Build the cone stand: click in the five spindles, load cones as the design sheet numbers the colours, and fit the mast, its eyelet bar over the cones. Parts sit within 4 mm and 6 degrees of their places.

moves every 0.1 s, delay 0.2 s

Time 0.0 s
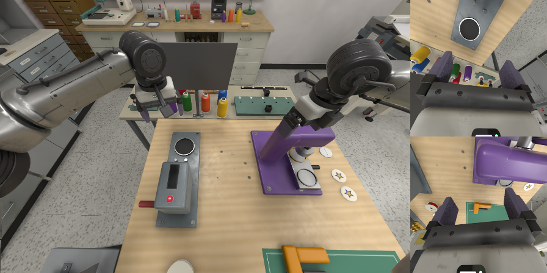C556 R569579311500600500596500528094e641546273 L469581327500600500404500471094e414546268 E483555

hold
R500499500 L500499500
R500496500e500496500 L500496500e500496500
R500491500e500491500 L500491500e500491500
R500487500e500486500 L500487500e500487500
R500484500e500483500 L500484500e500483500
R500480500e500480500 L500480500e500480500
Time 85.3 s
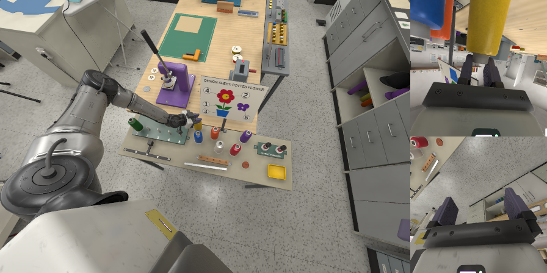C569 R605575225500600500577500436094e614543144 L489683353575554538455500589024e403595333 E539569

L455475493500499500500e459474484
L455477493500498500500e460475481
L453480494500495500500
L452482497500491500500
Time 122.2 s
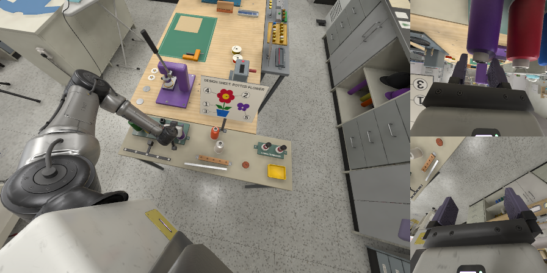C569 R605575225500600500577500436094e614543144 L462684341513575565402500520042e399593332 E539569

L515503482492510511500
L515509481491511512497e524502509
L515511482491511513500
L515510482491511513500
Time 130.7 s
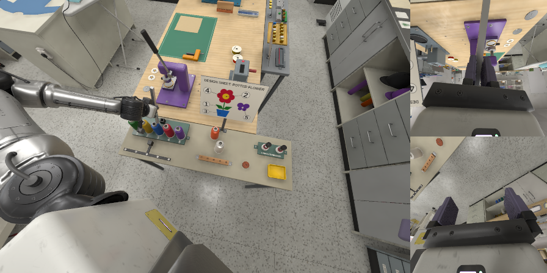C569 R605575225500600500577500436094e614543144 L436645350511580560406488533013e362568306 E539569

L483519523507492491500
L489538516505494493500
L494548508
L498547502
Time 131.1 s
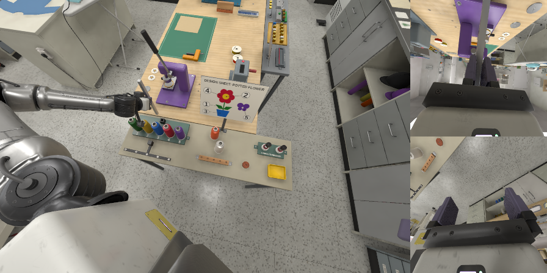C569 R605575225500600500577500436094e614543144 L428653360514571569402499521013e362569306 E539569

L500537499
L500526499
L500513499
hold
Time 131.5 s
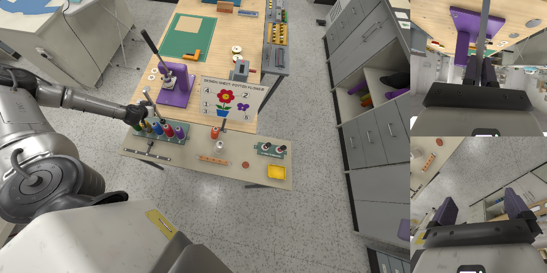C569 R605575225500600500577500436094e614542144 L428669361514570570402500520013e371573316 E539569

hold
hold
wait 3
L499503502
L499507503
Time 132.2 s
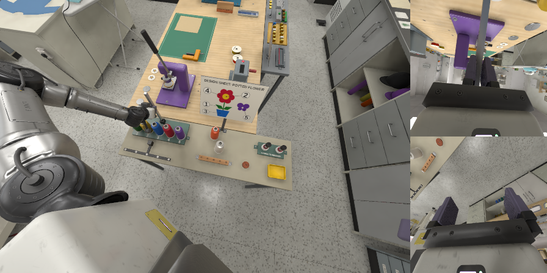C569 R605575225500600500577500436094e614543144 L428670361514571569402500520013e372574317 E539569

L499508502
L500507501
L499506500
L500505500e502505500
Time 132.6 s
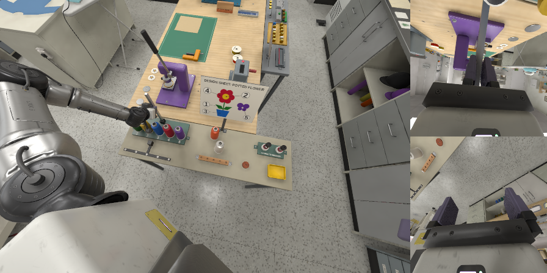C569 R605575225500600500577500436094e614543144 L428673362514571569402500520013e373575318 E539569

L500505500
L500505501
L500503501
hold
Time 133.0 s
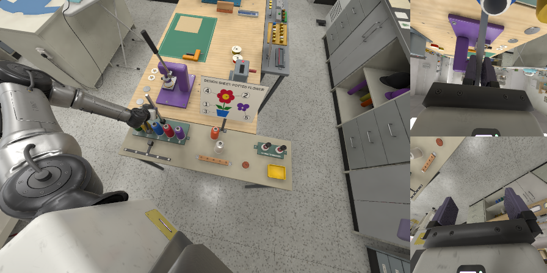C569 R605575225500600500577500436094e614543144 L428675362514571569402500520013e374577319 E539569

hold
L500506500
L500511500
L499513500
L499513500
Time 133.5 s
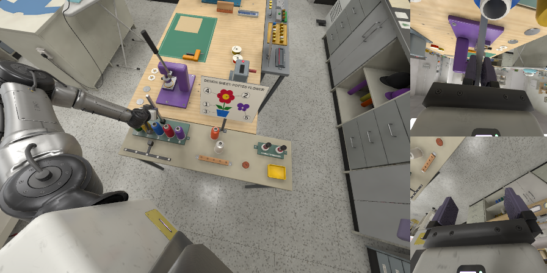C569 R605576225500600500577500436094e614543144 L428677362514571569402500520013e375578320 E539569

L499513500
L500513500
L500509500
hold
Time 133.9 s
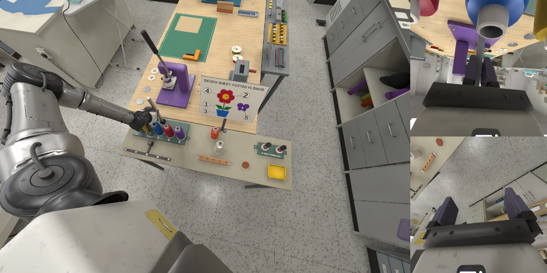C569 R605575225500600500577500436094e614543144 L428682361515571569402500520013e378580322 E539569

hold
L499506499
L499508499
hold
hold
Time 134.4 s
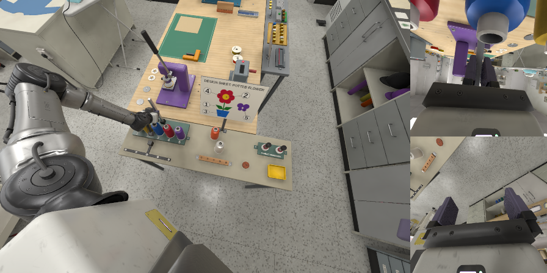C569 R605576225500600500577500436094e614543144 L428682361515570570402500520013e379581322 E539569

L499504499499500500519
L499501500
L499500500
L500500501
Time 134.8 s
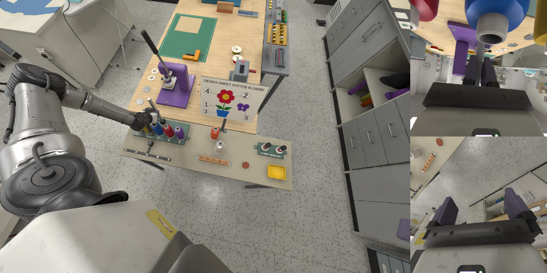C569 R605576225500600500577500436094e614543144 L428682361515570570402500520016e378581322 E539569

hold
hold
hold
hold
hold
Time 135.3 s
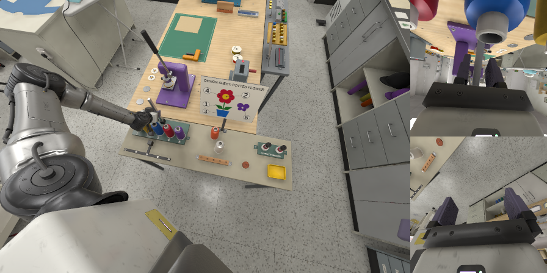C569 R605575225500600500577500436094e614543144 L428682362515570569402500520032e378581322 E539569

L498492493
L497484485500500501509
L494481481496500501500
L493483481492500501500
L490495479488500502500
L489510476484501503500
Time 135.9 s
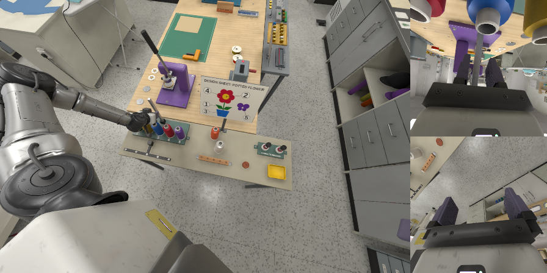C569 R605575225500600500577500436094e613543144 L426676355514573567402500520041e371575316 E539569

L488517475482501504500
L487518475482501504500
L487517475482500504500
L487517474482500504500
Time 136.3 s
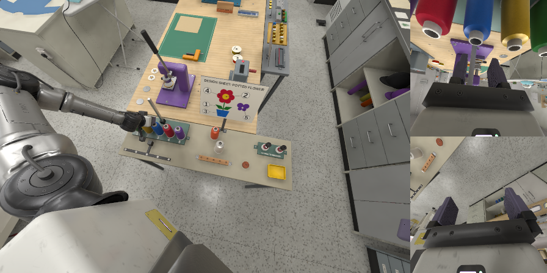C569 R605575225500600500577500436094e614543144 L421680345510587547402500521041e369573314 E539569

L487517474482500503500
L487520475482501503500
L487528476483501504500
L489537477484500504500
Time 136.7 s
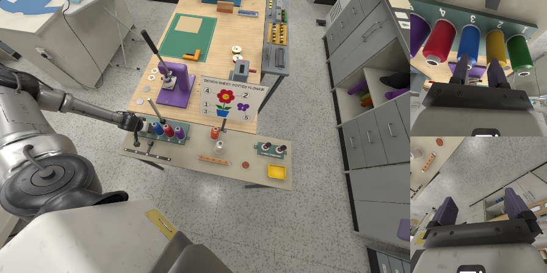C569 R605575225500600500577500436094e614543144 L415687334505597523402500521041e369574315 E539569

L492543482488500503500
L495544489493500501500
L497536494
L499524498499500501500
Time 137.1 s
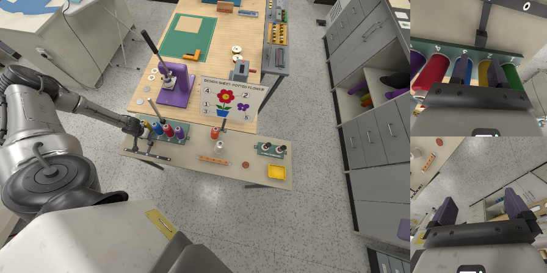C569 R605575225500600500577500436094e614543144 L411704326501600502403500522041e379585321 E539569

L500512500
hold
hold
hold
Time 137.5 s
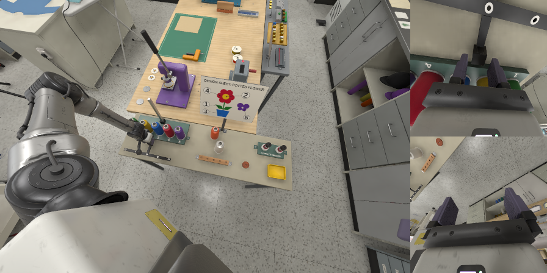C569 R605575225500600500577500436094e613543144 L410713325500600500402500522041e383590323 E539569

hold
L500507501
L499514501499500500500
L500517500
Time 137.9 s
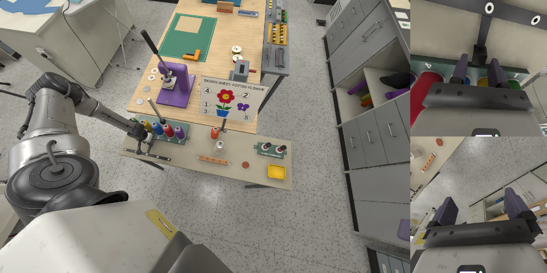C569 R605575225500600500577500436094e614543144 L410714325500600501402500522041e383591323 E539569

L500515500500501500500
L500509500
hold
hold
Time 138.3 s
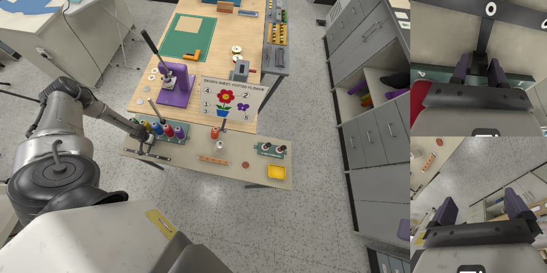C569 R605575225500600500577500436094e613543144 L410720325500600500403500523041e387595324 E539569

L500499501500500500460
hold
L500500500
hold
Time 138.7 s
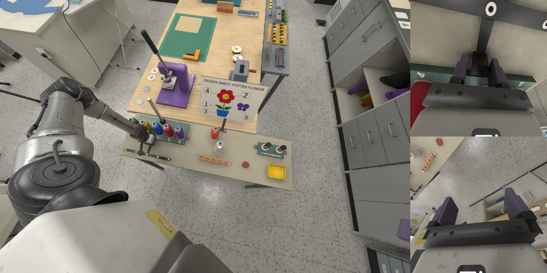C569 R605575225500600500577500436094e614543144 L410720325500600500403500523041e387595324 E539569

hold
hold
hold
hold
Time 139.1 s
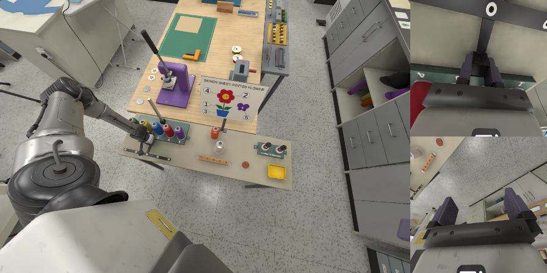C569 R605575225500600500577500436094e614543144 L410720325500600500403500523026e387595324 E539569

L500491500
L500480500
L499467500
L499457500
L500451501
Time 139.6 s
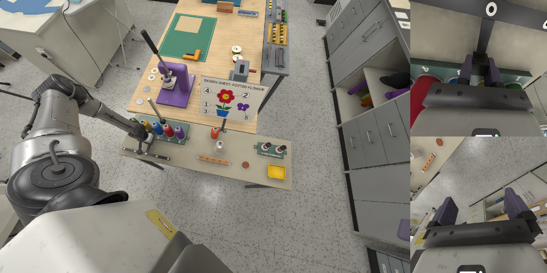C569 R605575225500600500577500436094e613543144 L410712325500600500403500523026e382589323 E539569

L501448503
L503447507
L504448512
L505451518
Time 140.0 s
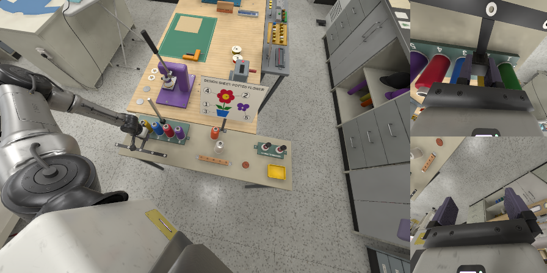C569 R605575225500600500577500436094e614543144 L411690326500600500403500523026e369574314 E539569

L507453523
L509455529500499500500
L510458533
L511460534
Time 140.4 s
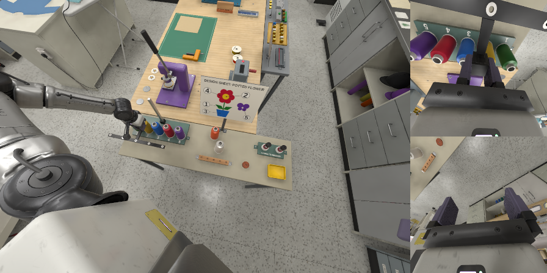C569 R605575225500600500577500436094e614543144 L414669336500600500403500522026e362567306 E539569

L511461535499499500500
L511461536
L511461535
L511463534
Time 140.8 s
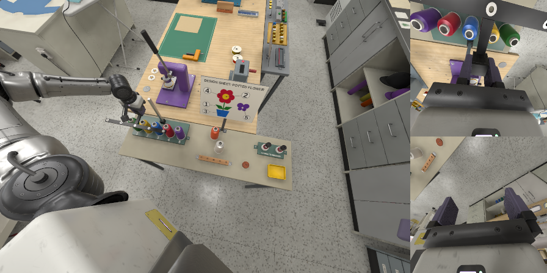C569 R605575225500600500577500436094e614543144 L418652351500600499402500521026e362566307 E539569

L510468531501499500500
L507485523
L504502513
L502506506
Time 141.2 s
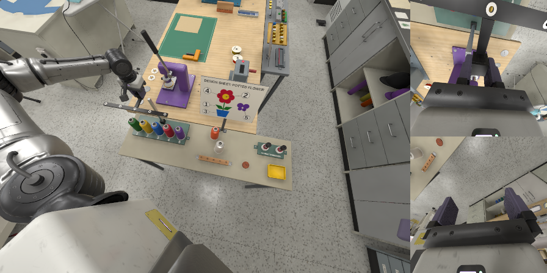C569 R605575225500600500577500436094e614543144 L422639364500600500402500520026e366566311 E539569

hold
hold
hold
hold
hold
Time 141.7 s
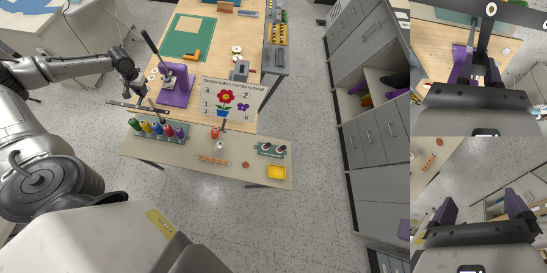C569 R605575225500600500577500436094e614543144 L423641365500600500402500520026e367567312 E539569

L500500500499500500500
hold
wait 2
L504503499
L507506498
